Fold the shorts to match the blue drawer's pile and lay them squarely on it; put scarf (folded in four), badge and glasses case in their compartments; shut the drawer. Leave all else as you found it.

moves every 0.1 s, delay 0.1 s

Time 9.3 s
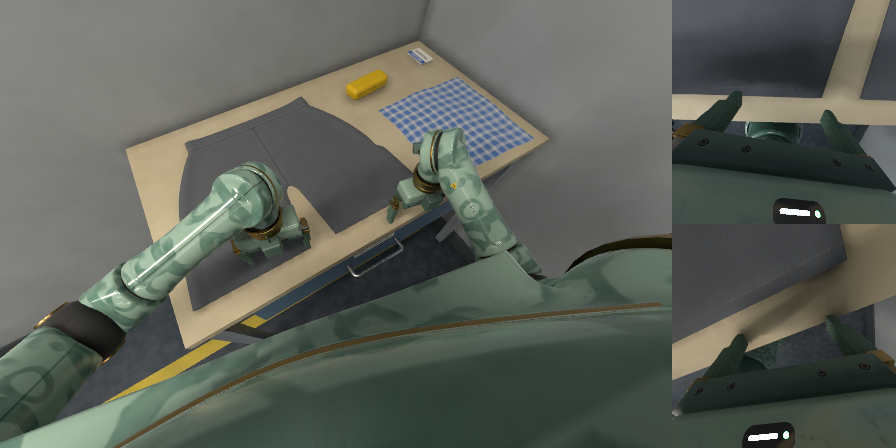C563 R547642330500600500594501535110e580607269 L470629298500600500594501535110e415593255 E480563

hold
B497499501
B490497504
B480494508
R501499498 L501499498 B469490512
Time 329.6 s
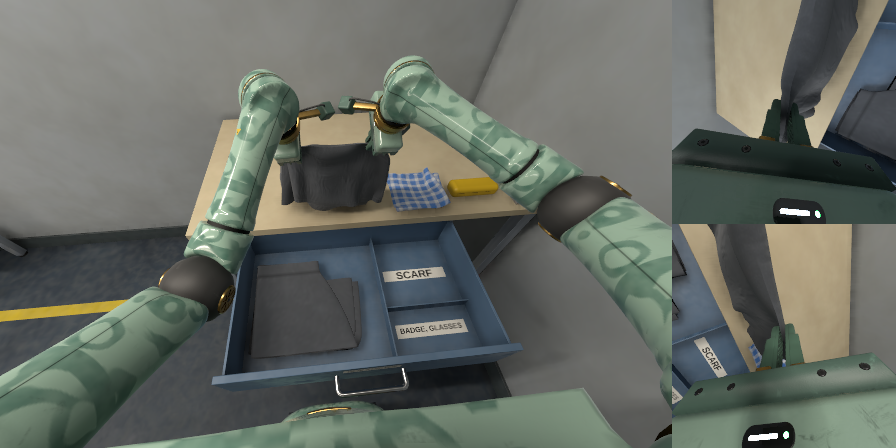C552 R517589380484583553491445583006e581563308 L476591375504583555509554417011e452582287 E494552

R489489492495500500500 L489492491495500500500e493497504
R487492489496500500500 L486493488497500500500e493502500
R486496487496500499500 L485496486497500499500
R485497486497500499500 L486498486496500499500
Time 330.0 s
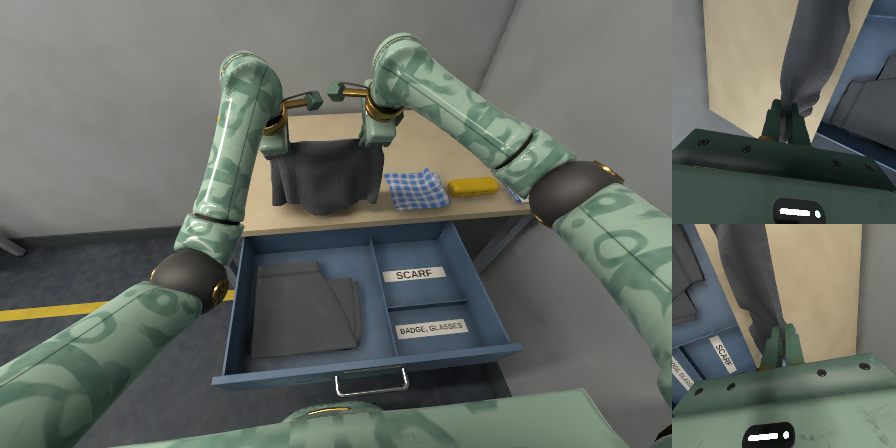C552 R512585376485587547490451587006e577560310 L471589371505586550509549414011e450583287 E494552

R485498486497500500500 L485498486496500500500
R485498486496500500500 L486499486497500500500
R484498485496500500500 L486499485497500500500
R484498485497500500500 L485499485497499500500
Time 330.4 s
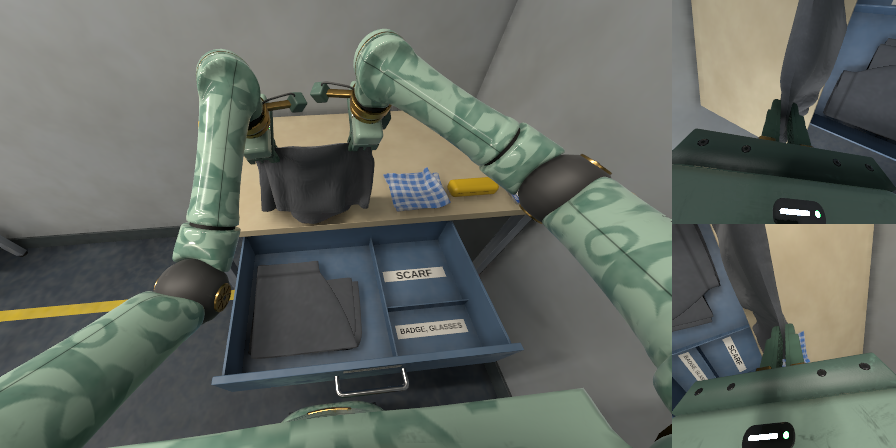C552 R506585370486589543490456589006e573559311 L464588365505589546509545411011e451585285 E494552

R485499484498500500500 L486500485497499500500
R486500485498500500500 L487500485498500500500
R486501485498500500500 L487501484498500500500
R486501484498500500500 L486501484
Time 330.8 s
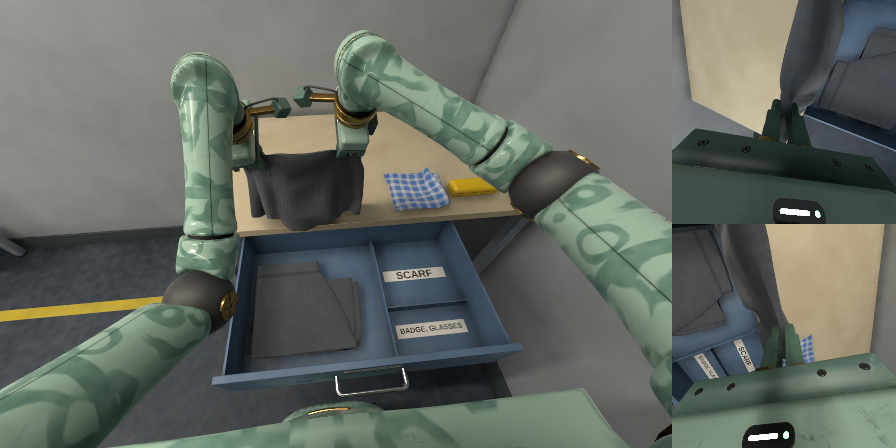C552 R499585364486590540490458590006e569558312 L458589359505590543510542410010e453588282 E494552

R486501484 L486501485498500500500
R487500485498500500500 L487500485
R489500487 L490501487498500500500
R491500490499500500500 L492501490
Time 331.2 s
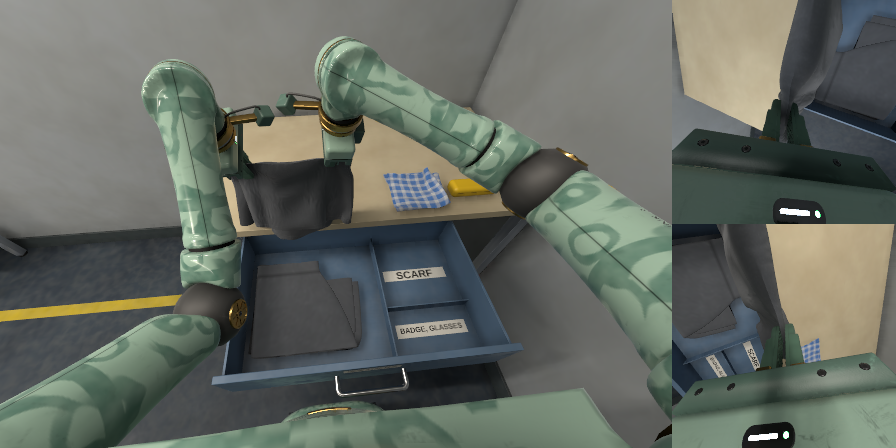C552 R494586358486591538490461591006e566558312 L453589353506591541510540409010e457590279 E494552

R495500494
L499499498
hold
hold
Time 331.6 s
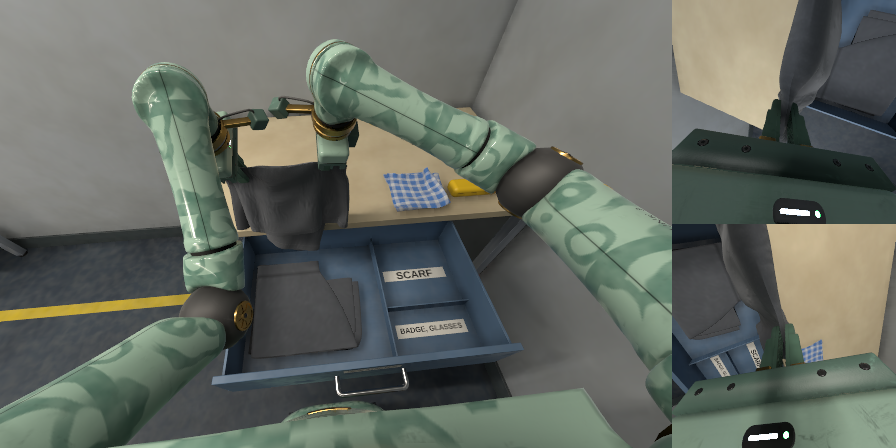C552 R493586356486592538490461592006e565558312 L452590352506591540510539409010e458590279 E494552

hold
hold
R501498499
hold
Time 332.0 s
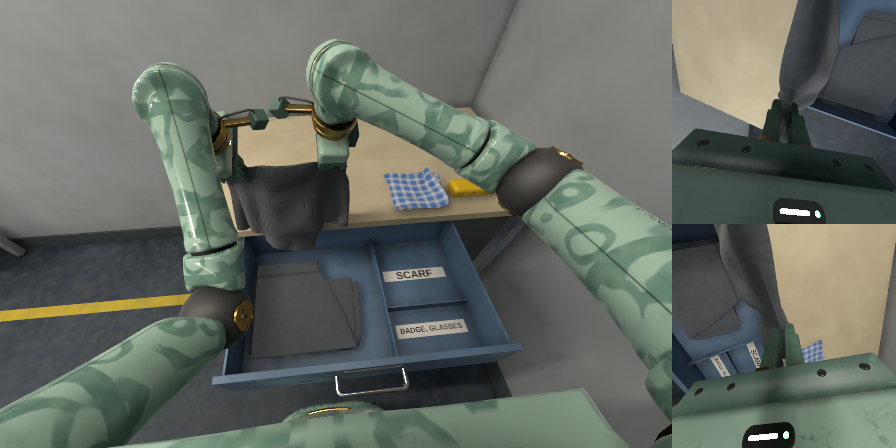C552 R493586356486592537490461592006e566558312 L452590352506591540510539409010e458590279 E494552

hold
hold
hold
hold
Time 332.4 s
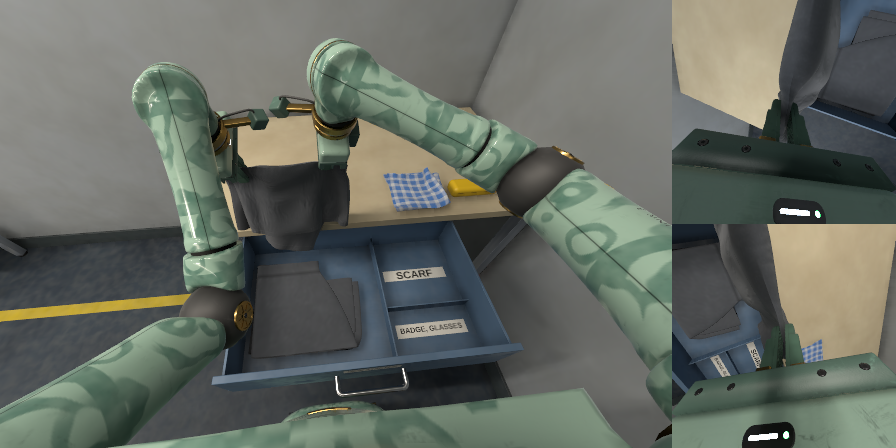C552 R493586356486592538490461592006e566558312 L452590352506591540510539409010e458590279 E494552

hold
hold
hold
hold
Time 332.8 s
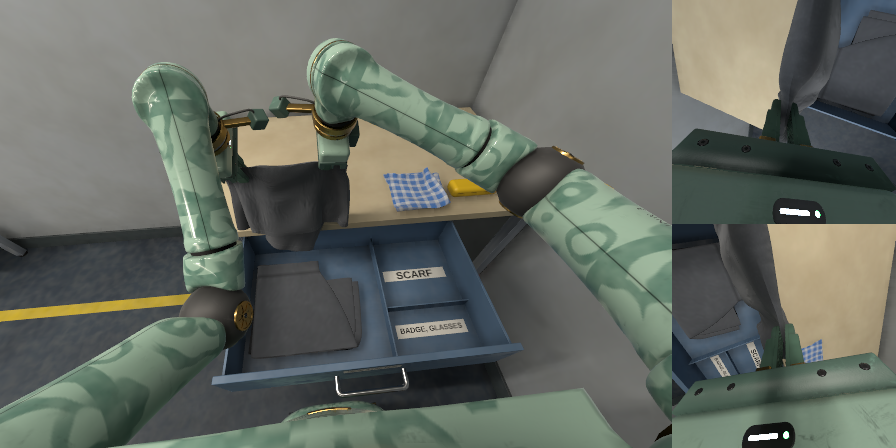C552 R493586356486592538490461592006e566558312 L452590352506591540510539409010e458590279 E494552

hold
hold
hold
hold
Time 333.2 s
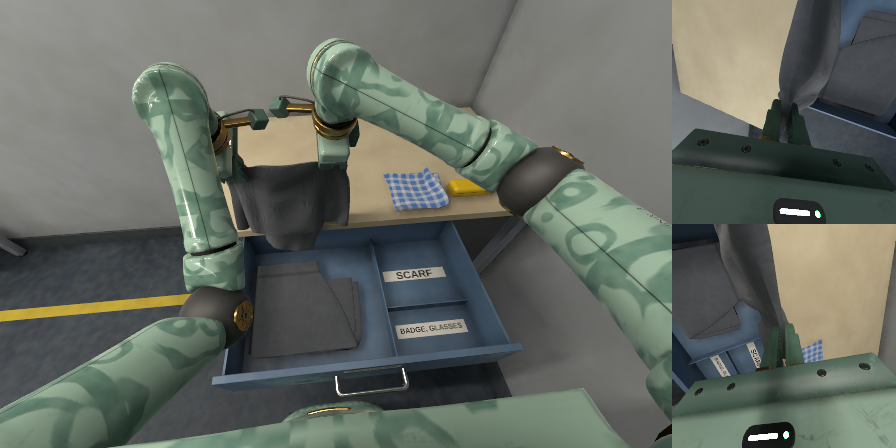C552 R493586356486592538490461592006e566558312 L452590352506591540510539409010e458590279 E494552

hold
hold
hold
R500500496502500500500 L500500496502500500500
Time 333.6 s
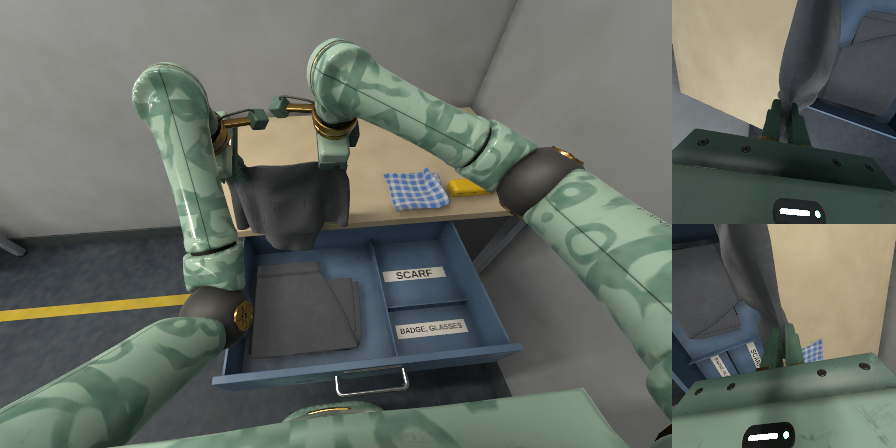C552 R493586356486592538490461592006e566558312 L452590352506591540510539409010e458590279 E494552

R500501491504500500500 L501500491504500500500
R501502486506500500500 L501501487506500501500
R502503484507500501500 L501503484507500501500
R502505483506500501500 L502505482506500501500
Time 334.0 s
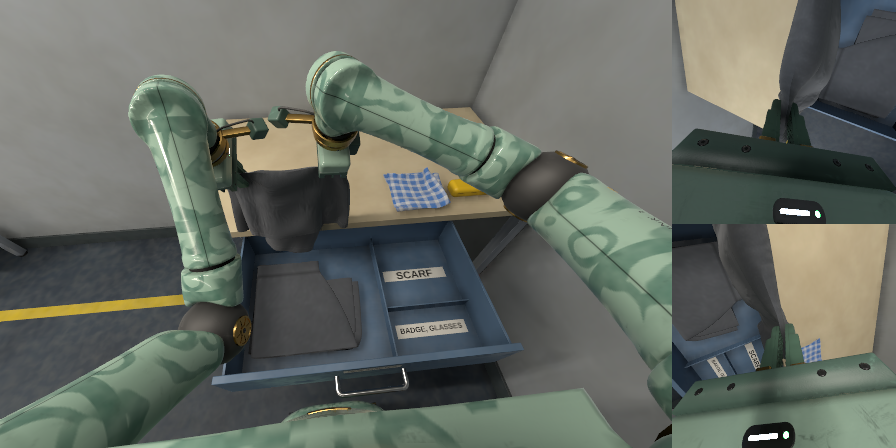C552 R493587351485588545491454588006e569560311 L452591347504588547510547412010e456596273 E494552

R502507482504500500500 L502506482504501500500
R501507483503500500500 L502506484503500500500
R501509485503500500500 L501508486502500500500
R501511488 L501511488501500500500
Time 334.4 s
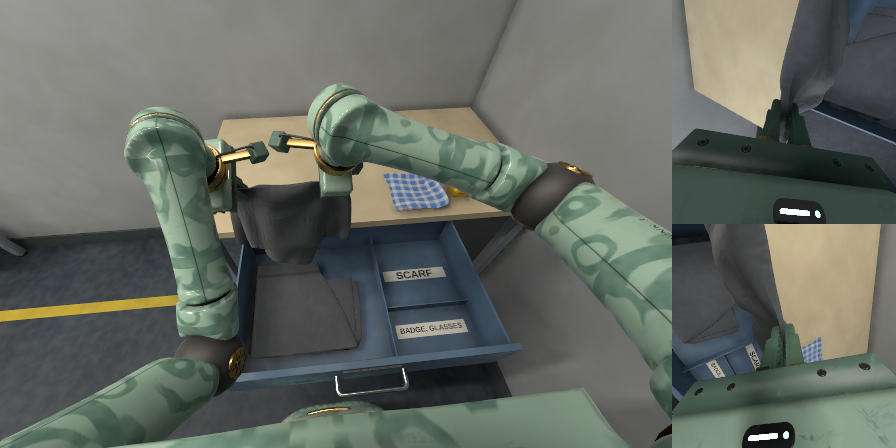C552 R494590345485585550491449585006e572563310 L453594340504585552509551415011e455602265 E494552

R501513491 L501513491e486511487
R501516494499500500500 L500516494
R500518497498500500500 L499518497499500500500
R500519498498500500500 L500519499498500500500
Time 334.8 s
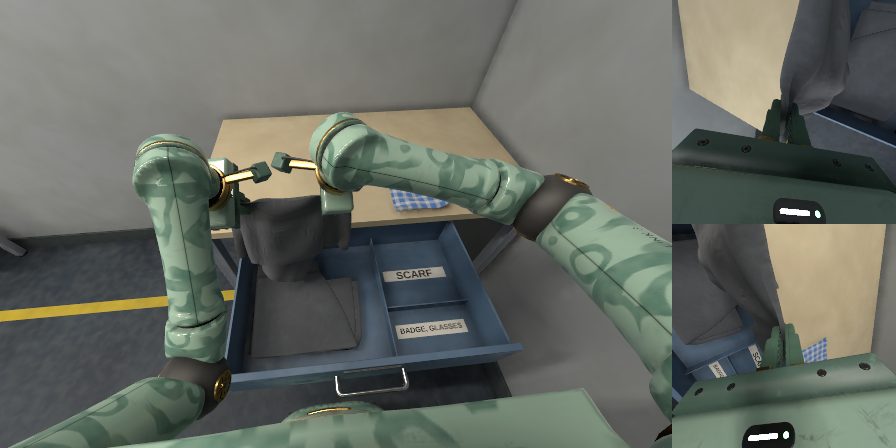C552 R494597342485586549491449586006e573567308 L453601337504586551509551414011e448606260 E494552

R500518499498500500500 L500518499498500499500
R501518500498500499500 L500517500498500499500
R500517502498500500500 L499516503498500500500
R499516506497500500500 L499515506497500500500
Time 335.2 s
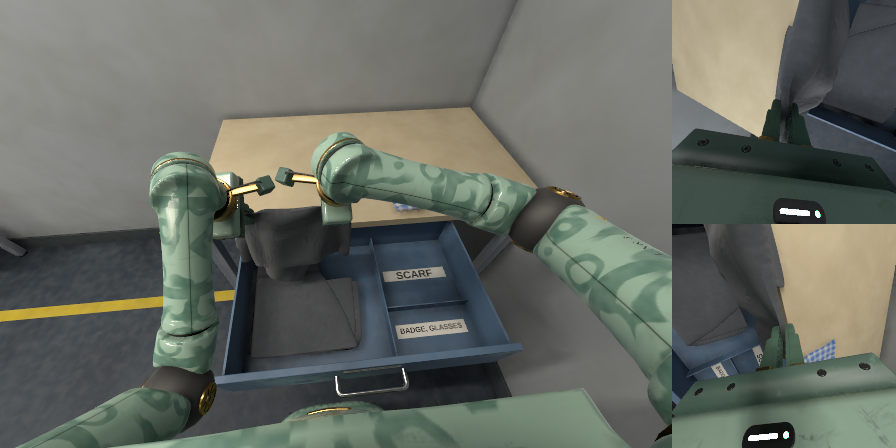C552 R494605342485587546491452587006e573571307 L453609338505588548510548413010e443608258 E494552

R499515509496500500500 L499514509497500499500
R499513511496500500500 L499513511497500499500
R499512512496500500500 L499512512497500499500
R499512513497500499500 L499511513497500500500
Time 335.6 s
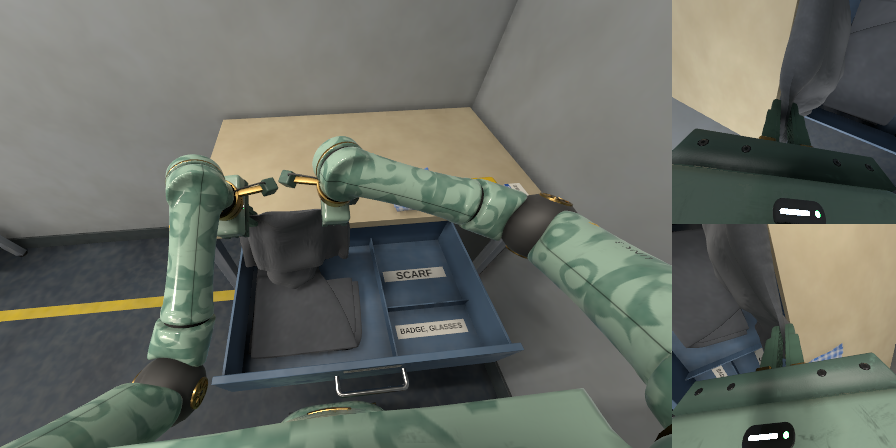C552 R494611347486590541491458590006e571573306 L453615343506590543510543410010e441607260 E494552

R499512514498500500500 L498511514497500500500
R499511514498500500500 L498510514
R499510514 L499509514
R499507512 L499508512500500500500
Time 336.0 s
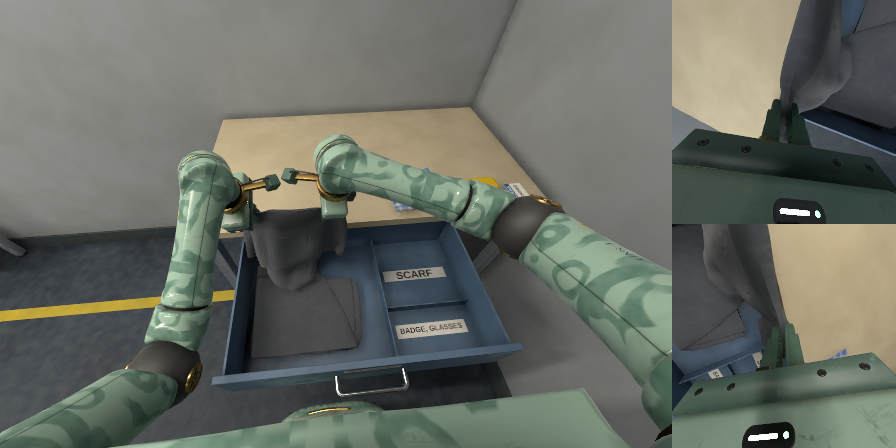C552 R493617353487592538490461591006e568573306 L452620349505591540510540409010e438604264 E494552

R499505509500500500500 L499505509
R500502505 L500502504
hold
hold
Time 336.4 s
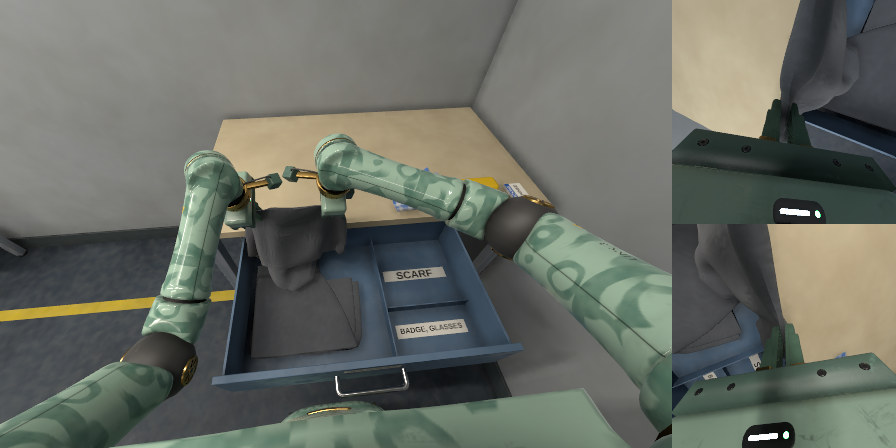C552 R493618356487592538490461592006e566574306 L452622351505591540510539409010e437603266 E494552

hold
hold
hold
hold
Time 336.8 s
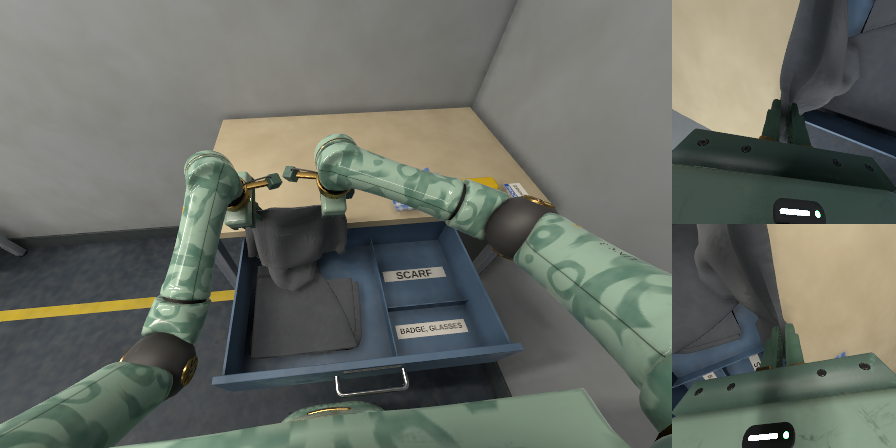C552 R493618356487592538490461591006e567574306 L452622351505591540510539409010e437604266 E494552

hold
hold
hold
hold
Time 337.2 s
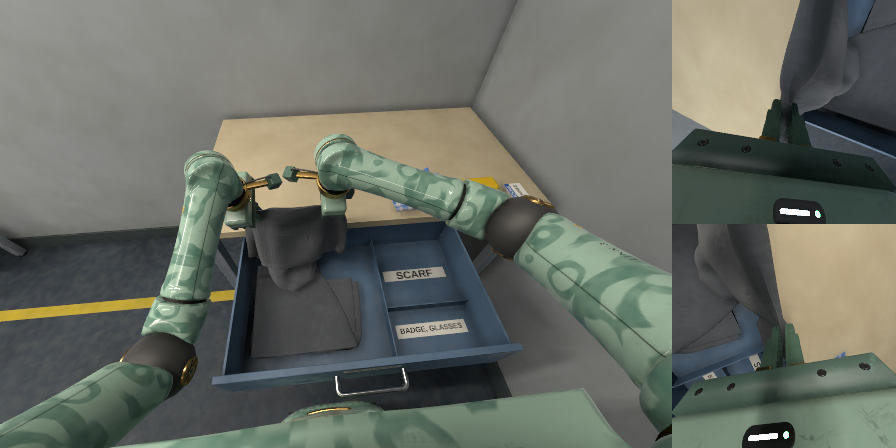C552 R493618356487592538490461591006e567574306 L452622351505591540510539409010e437604266 E494552

hold
hold
hold
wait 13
L500498500e481496504
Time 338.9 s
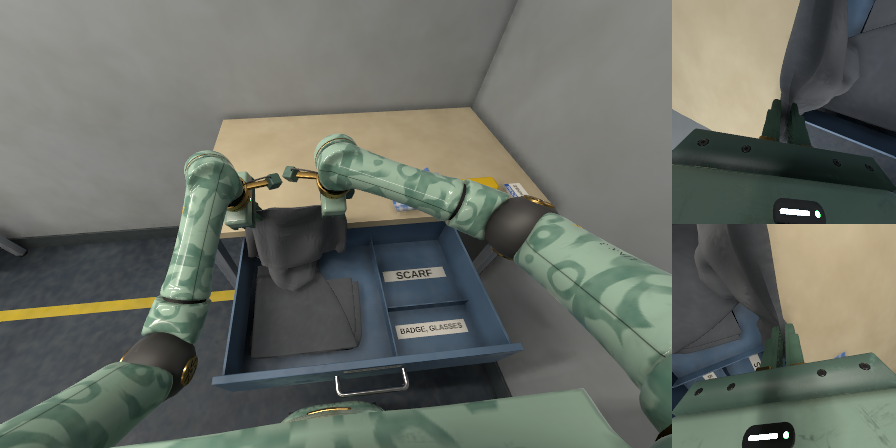C552 R493618356487592538490461591006e567574306 L452622351505591540510539409010e437604266 E494552

Le463491507
L499498500e457486509
L500498500e458482510
Le460478511
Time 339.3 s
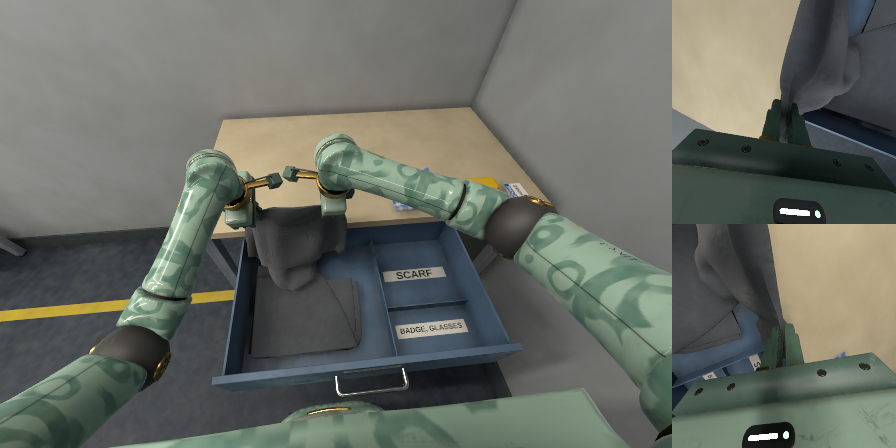C552 R493618356487592538490461591006e567574306 L452622352505591540510540409010e421598269 E494552

L500498500500501499500e462475511
L500498500e466473511
Le469470512
L501498500e472468512
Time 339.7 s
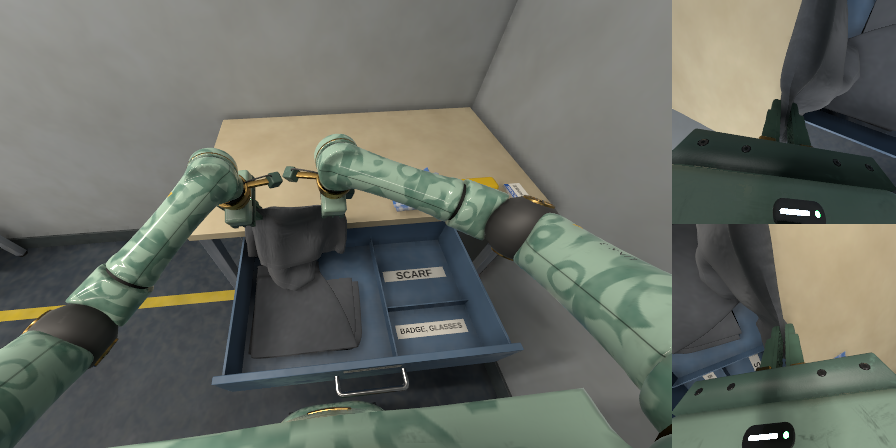C552 R493618356487592538490461591006e567574306 L452622352505592540509539409010e406587274 E494552

Le476467512
L500498500500500499500e480467512
Le483467511
L501498499e487466512
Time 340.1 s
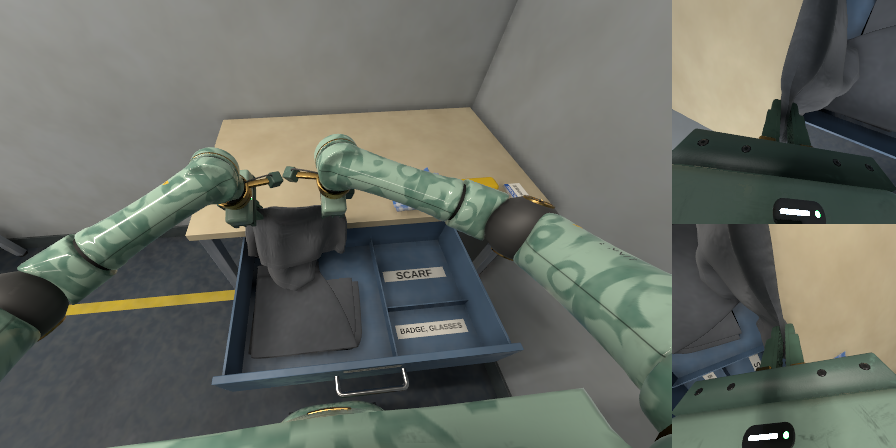C552 R493618356487592538490461591006e567574306 L452622352505592540510539409010e397573279 E494552

R500499498 Le490469510
R501497494 L500496496
R501494490501500501500 L501494493501500500500
R502490485 L501493489
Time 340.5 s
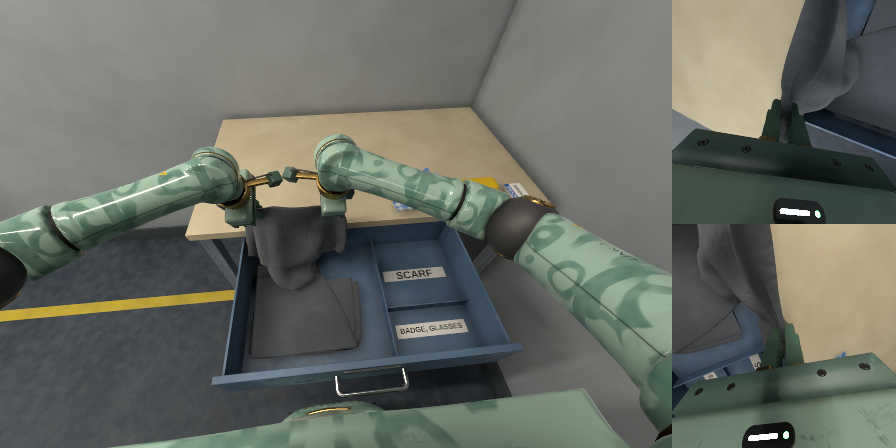C552 R493618354487592538490461591006e568574306 L452621351506592540510539408010e394565281 E494552

R502488482502500500500 L501492487501500500500
R502487482502500500500 L501491486502501500500
R502487482502499501500 L502490487
R501485484503499500500 L501491487501500500500
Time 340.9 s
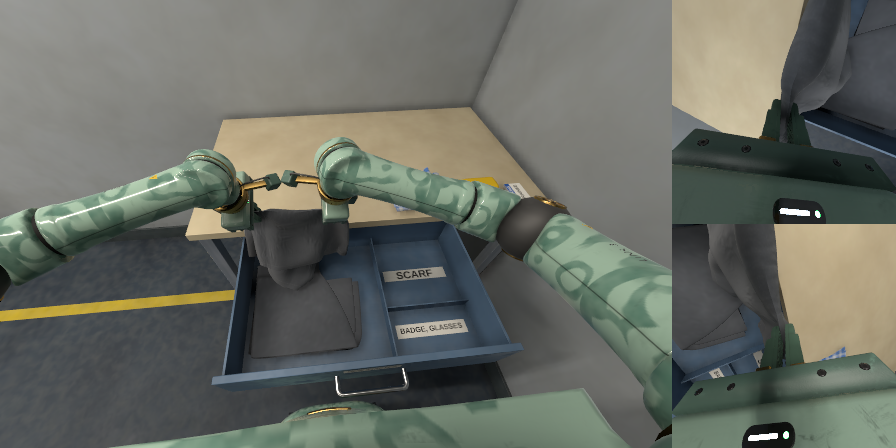C552 R494613347485590541491458590006e572573306 L452618345506591542509541409010e391564279 E494552

R501482487503500500500 L501490488501500500500
R501480491503500500500 L501489489502500500500
R501479493503500500500e501495502 L501488490502500500500
R501477495503500500500 L501487492502500500500
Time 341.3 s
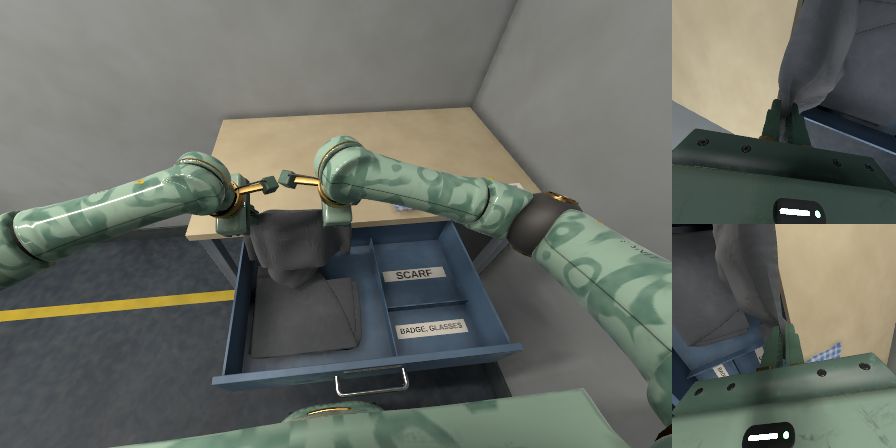C552 R495605343485588545490454588006e573571306 L453614341506590544509543410010e389563277 E494552

R500478495503500501500 L500486494502500500500
R500479495504500501500 L501485495502500500500
R501483496504500501500 L501484496503500501500
R500489496502500504500 L500483496503500501500
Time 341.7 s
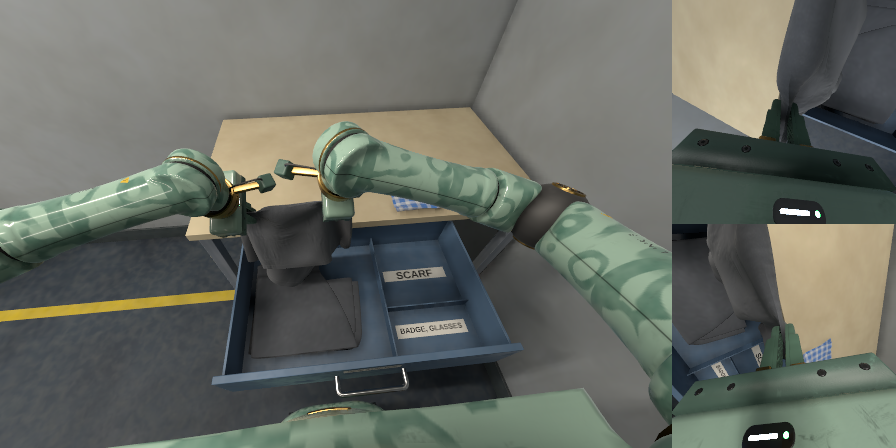C552 R495596341484585549491449585006e574568308 L453608338506588546509546412010e387560277 E494552

R499495496500500508500 L500483496503500500500
R499501496499500510500 L500484496
R499504497499500510500 L501484496502500500500
R499505497499500510500 L502484497503500501500
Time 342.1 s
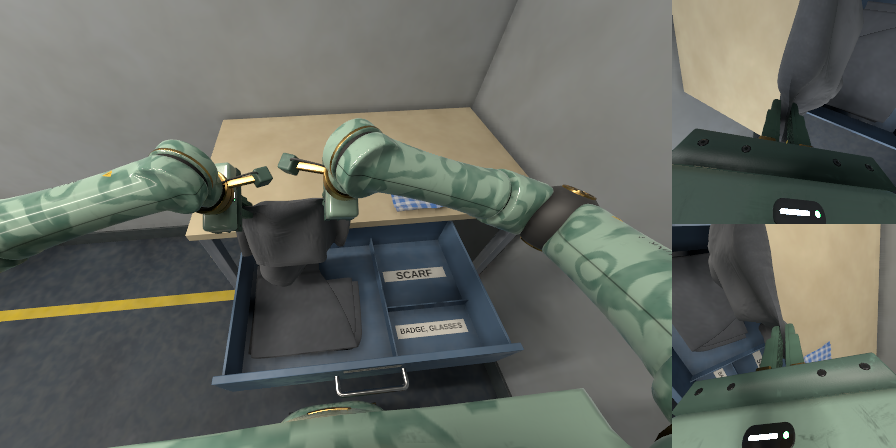C552 R494595339474583549497448586006e578571305 L453602337506587549509549413011e386557276 E494552

R498505497499500511500 L501484497503500501500
R499505497499500511500 L501485496501500503500
R498505497499500511500 L500486496500500506500
R498506497499500511500 L501487496500500507500
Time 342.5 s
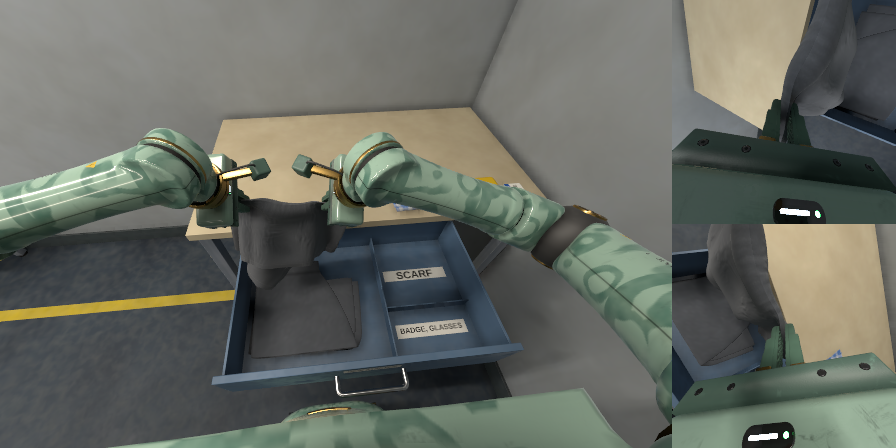C552 R494597338462579548505450586006e584576301 L453595336502585552507552415011e387554278 E494552

R498506497499500510500 L501487496499500507500
R496507498499500510500 L501487496499500507500
R494508498499500510500 L501487497499499507500
R493509498499500511500 L500489497499499507500
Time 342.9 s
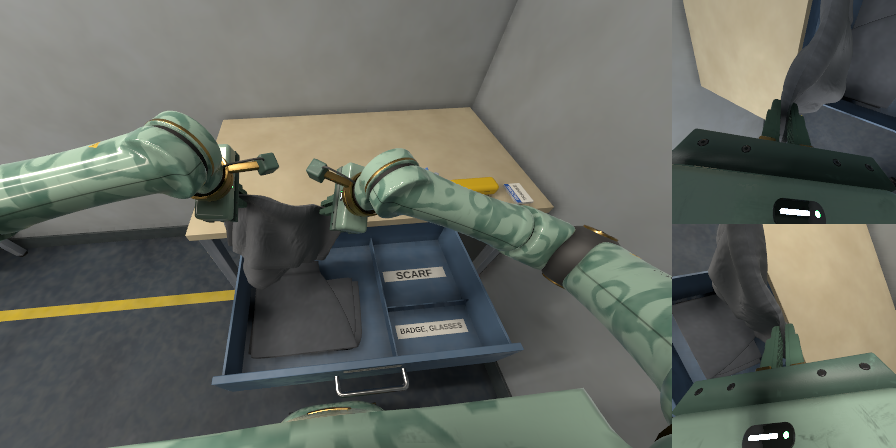C552 R492601338450573546512453587006e587582296 L454590334493586551502551414011e390548283 E494552

R493510498499499511500 L500490497499500507500
R492511499498499510500 L501492498499500507500
R492510499498499510500 L501494498499500507500
R492510499498499511500 L500495499498499507500
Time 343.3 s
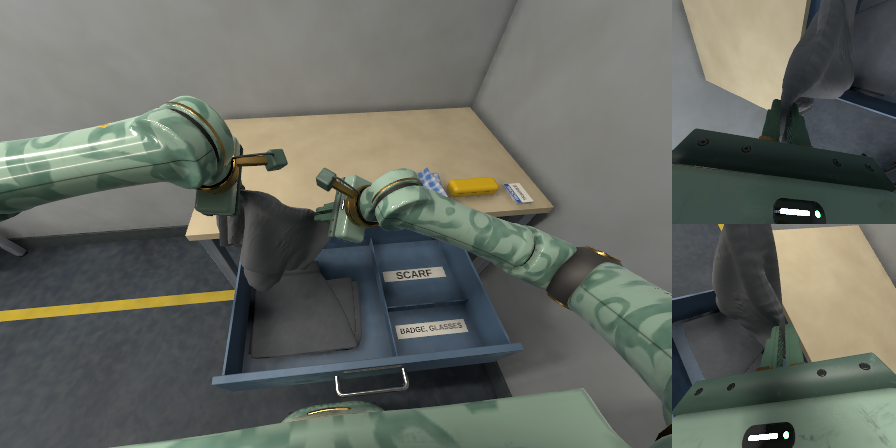C552 R489605337439566544518458589006e589587290 L454587334484585549497550413010e393543286 E494552

R493510498499500511500 L500496499498499507500
R493510498499500510500 L501496500498500507500e511484508
R493509498498499510500 L500496499498500507500e510482507
R492509499498499511500 L500496499498499506500e510485506
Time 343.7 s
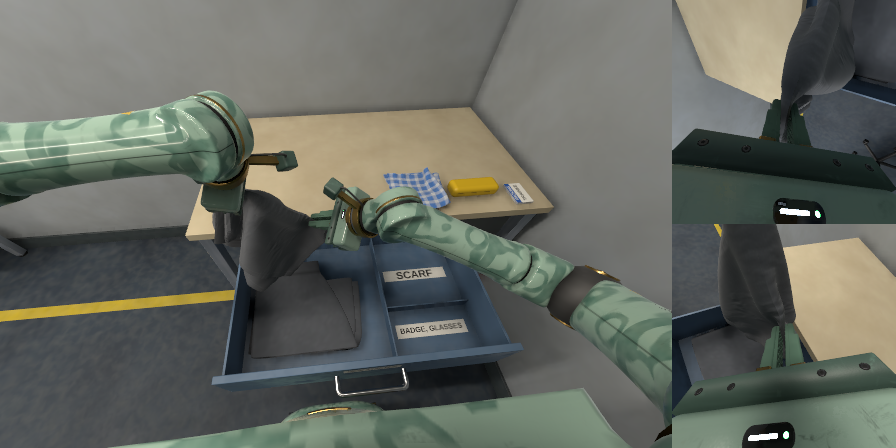C552 R485609337429557542523463590006e590591285 L454586334475585546492546412010e398537290 E494552

R493509499498499510500 L500497499498499506500
R495508499499500508500 L501497499499500505500
R496506499499500506500 L501497499499500504500
hold
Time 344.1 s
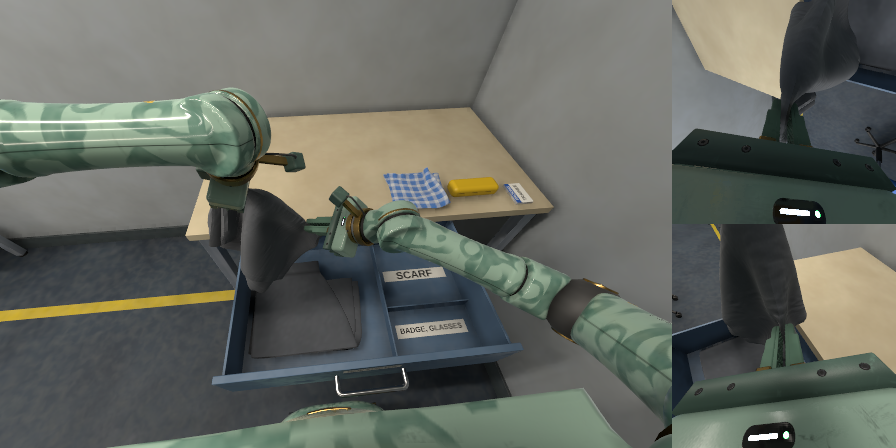C552 R483614336422548540527469591006e590594282 L454585334468584544489543410008e402533292 E494552

R499500499500500501500
hold
hold
hold
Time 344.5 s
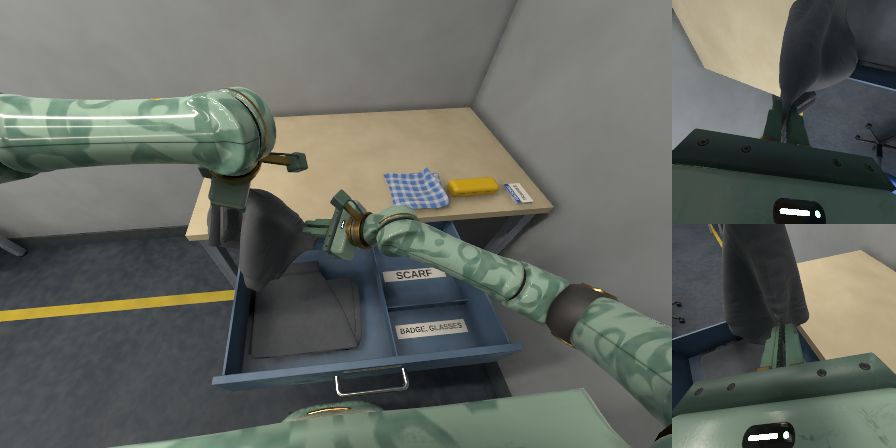C552 R482614336421547539528470591006e590594282 L454585334467584544489542410008e402533292 E494552

hold
hold
hold
hold
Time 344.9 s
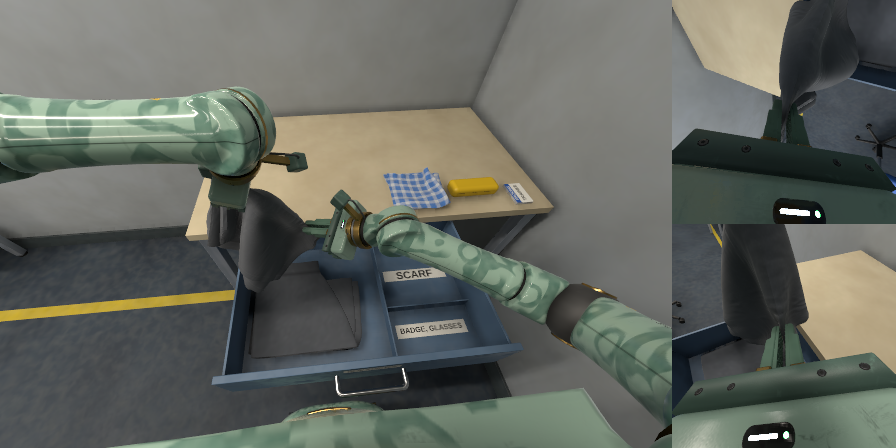C552 R482614336421547539528470591006e590594282 L454585334467584544489542410008e402533292 E494552

hold
hold
hold
hold
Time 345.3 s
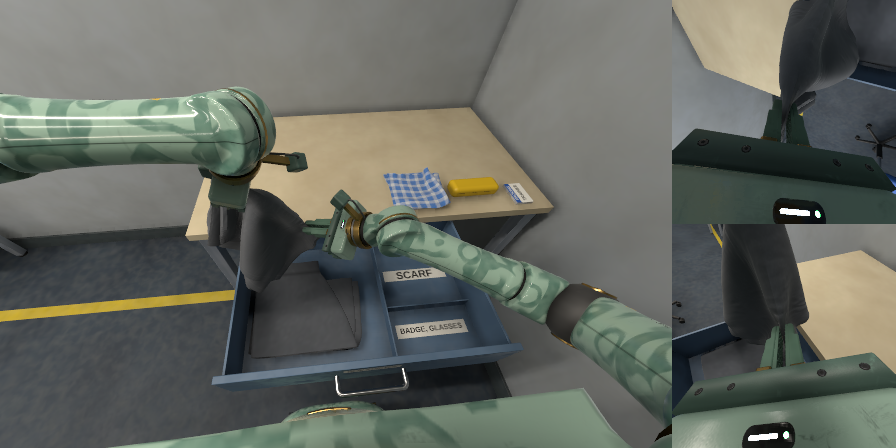C552 R482614336421547539528470591006e590594282 L454585334467584544489542410008e402533292 E494552

hold
hold
R498501499500500502500 L500498499500500502500
R495503499499499504500 L500498499500500504500
R492505499499498507500 L501498499499499506500
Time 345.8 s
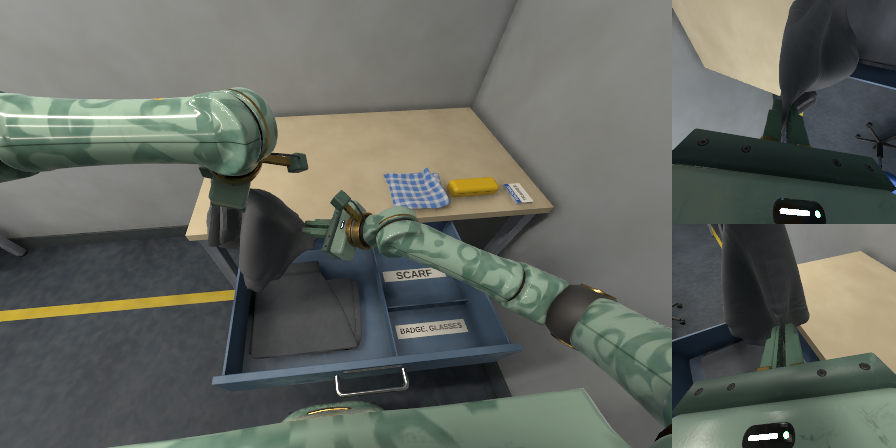C552 R481615336420545539528472592006e590595281 L454584334464583543488542410008e403532293 E494552

R489505499498498509500 L501498499498499507500
R488506498498499510500 L501498499498499507500
R488506498498499510500 L501497499498499507500
R489505498498498509500 L500497499498499507500
